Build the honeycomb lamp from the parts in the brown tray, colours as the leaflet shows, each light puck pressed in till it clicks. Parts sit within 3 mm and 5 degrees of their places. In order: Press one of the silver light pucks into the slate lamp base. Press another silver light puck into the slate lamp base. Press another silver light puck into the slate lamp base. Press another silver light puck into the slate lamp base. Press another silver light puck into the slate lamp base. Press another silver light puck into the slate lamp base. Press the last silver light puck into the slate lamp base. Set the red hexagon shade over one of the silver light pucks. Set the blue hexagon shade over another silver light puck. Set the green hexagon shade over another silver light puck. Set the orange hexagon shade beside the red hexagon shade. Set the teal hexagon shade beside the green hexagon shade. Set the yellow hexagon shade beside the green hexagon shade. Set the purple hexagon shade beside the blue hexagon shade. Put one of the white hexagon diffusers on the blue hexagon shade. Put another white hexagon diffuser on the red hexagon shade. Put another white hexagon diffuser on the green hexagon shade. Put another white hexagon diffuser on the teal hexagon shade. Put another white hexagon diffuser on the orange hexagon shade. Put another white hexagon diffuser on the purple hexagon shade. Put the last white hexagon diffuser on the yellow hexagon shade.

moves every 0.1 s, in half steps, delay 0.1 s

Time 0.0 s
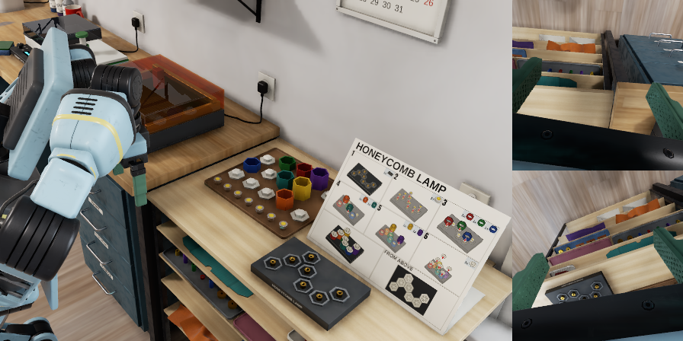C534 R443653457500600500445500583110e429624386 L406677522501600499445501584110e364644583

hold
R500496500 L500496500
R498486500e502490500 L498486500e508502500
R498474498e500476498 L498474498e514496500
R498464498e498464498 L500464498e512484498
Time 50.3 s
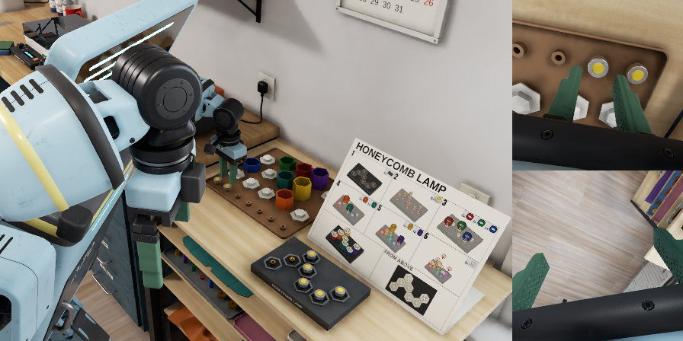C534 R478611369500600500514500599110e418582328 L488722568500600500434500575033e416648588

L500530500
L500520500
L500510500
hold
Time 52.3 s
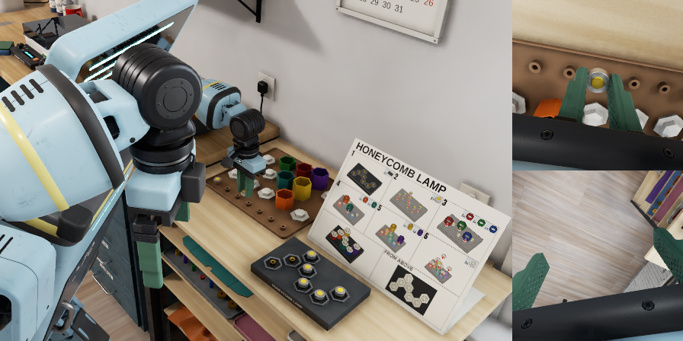C534 R478611369500600500514500599110e418582328 L504716539500600500434500575021e447648585

L550490410e598494464
L550492410e596492456
L550492408e594490450
L548498408
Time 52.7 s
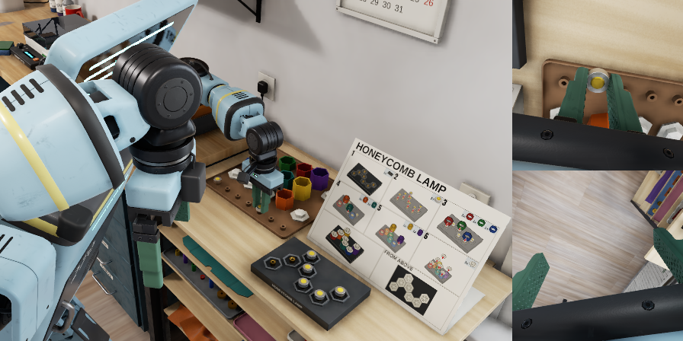C534 R478611369500600500514500599110e418582328 L514714521500600500434500575021e463647578

L550498410
L550498410500500498500
L548504412
L546508418
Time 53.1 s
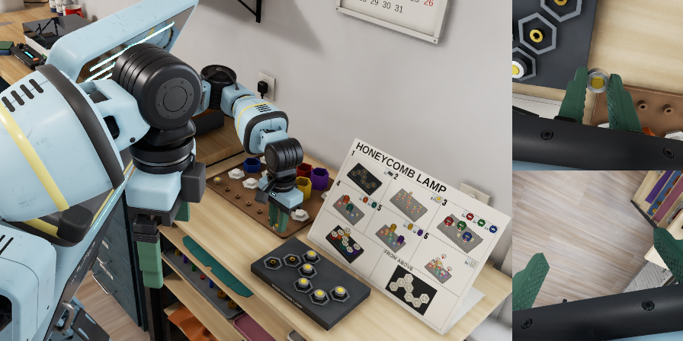C534 R478611369500600500514500599110e418582328 L524713501500600500434500575021e482647565

L536512438
L522516460
L510512480
hold
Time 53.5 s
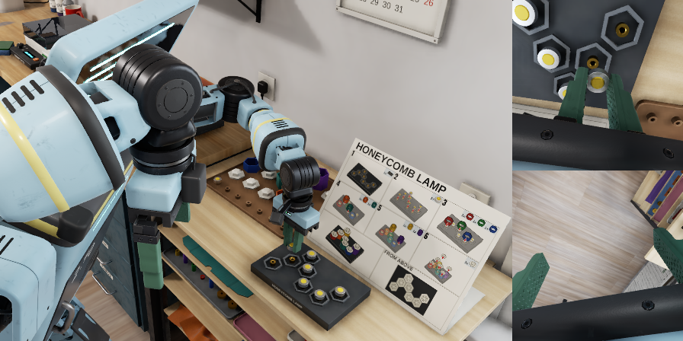C534 R478612369500600500514500599110e418582328 L532716487501600500434500575021e492649552

hold
hold
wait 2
L500500502
hold
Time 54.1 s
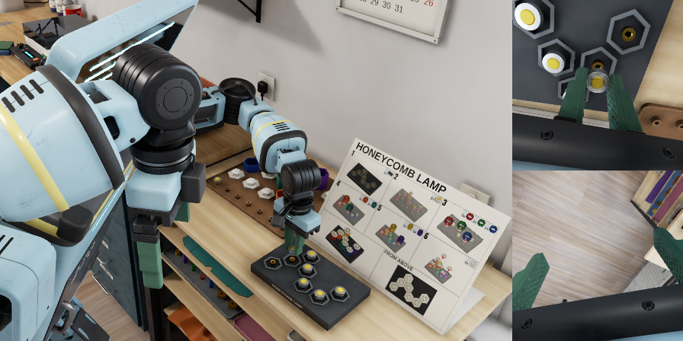C534 R478611369500600500514500599110e418582328 L532717487501600500434501575021e493649552

hold
hold
L500506500
L500512500e502498496
L500520500
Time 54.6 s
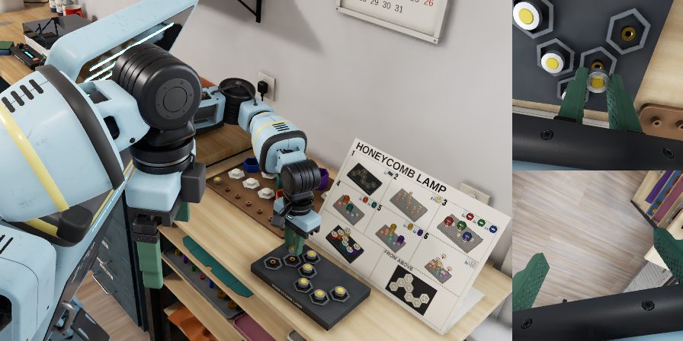C534 R478611369500600500514500599110e418582328 L532717487501600500434501575021e493650552

L500520500
L500518500
L502514500
L500516500
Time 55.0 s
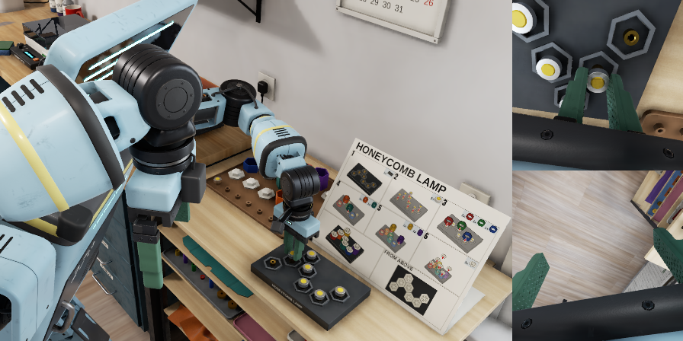C534 R478612369500600500514500599110e418582328 L533722487501600500434501575021e493651551

L498520500
L500524500
L500528500
L500530502
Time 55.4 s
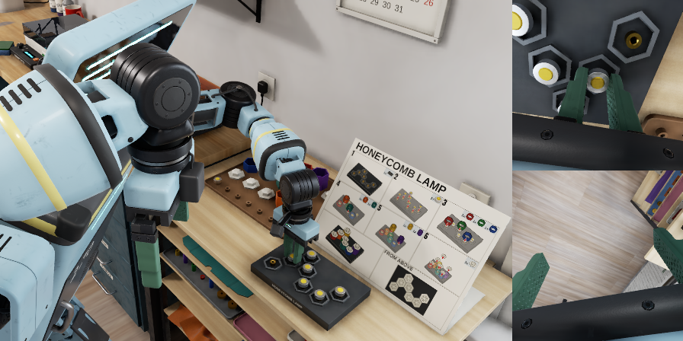C534 R478611369500600500514500599110e418582328 L533723487501600500434501575021e493652551

L500526502
L500514502
L500500502
L500498500
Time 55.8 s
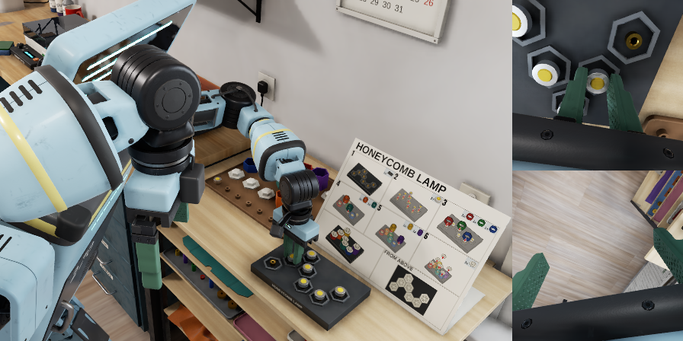C534 R478612369500600500514500599110e418582328 L533724487501600500434501575022e493652551

hold
hold
hold
L500498500500500500511
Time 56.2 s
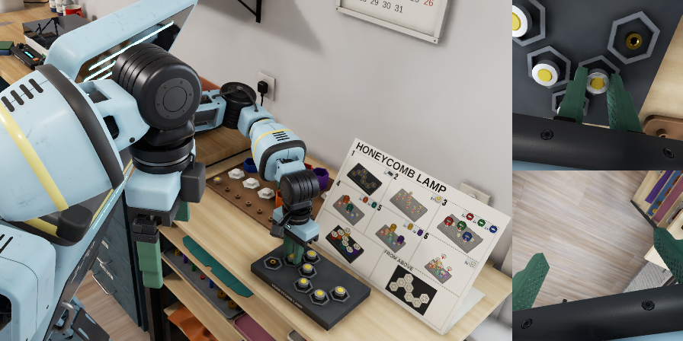C534 R478611369500600500514500599110e418582328 L533724487501600500434501575021e493652551

hold
hold
hold
L500496500
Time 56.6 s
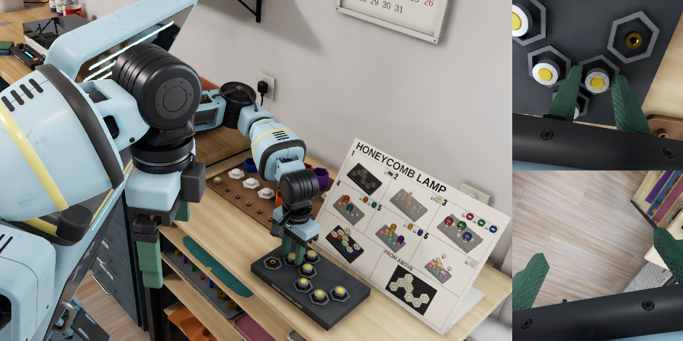C534 R478611369500600500514500599110e418582328 L533724487501600499434501575032e493652551

L500478502
L496460508
L478460536e476476534
L460470566e452478562
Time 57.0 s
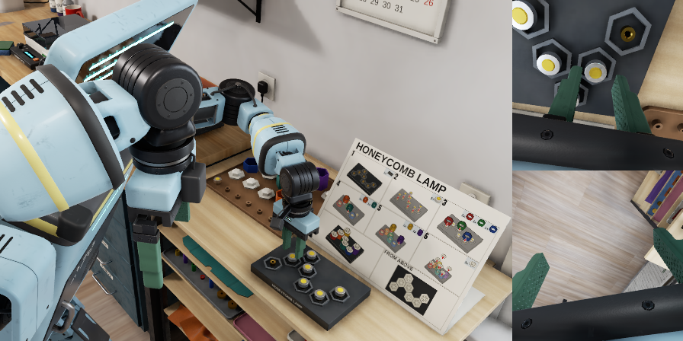C534 R478611369500600500514500599110e418582328 L532718488501600499434501575032e492650552

L450482586
L448490590
L448494590
L448498588
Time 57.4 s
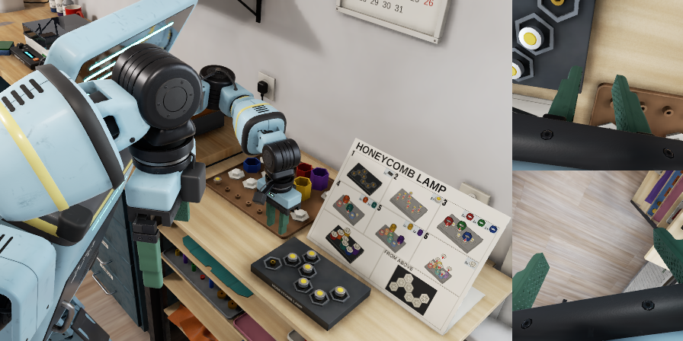C534 R478611369500600500514500599110e418582328 L520714509502600499434502575032e475647571

L446500590
L446500590
L448502590
L448504590
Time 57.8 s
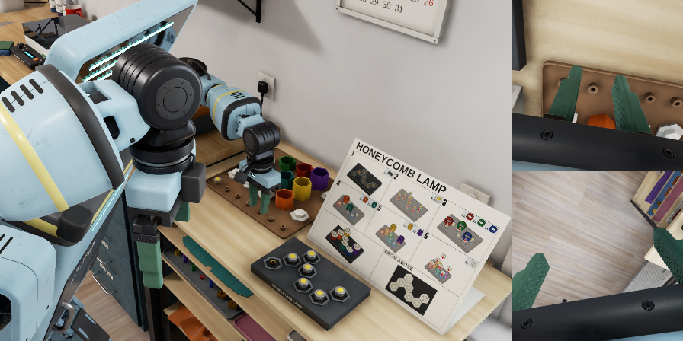C534 R478611369500600500514500599110e418582328 L509714526502600499434501575032e459648580

L448504588
L448504588
L448506590
L448508588e404504508
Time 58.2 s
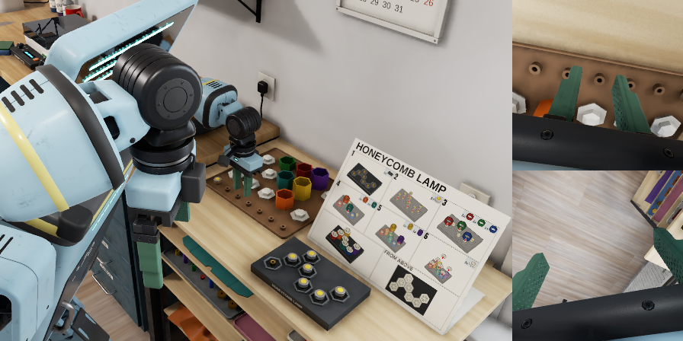C534 R478611369500600500514500599110e418582328 L498715545501600500434501575032e437648587

L448510590e404508502
L450510588
L450514586
L452518580
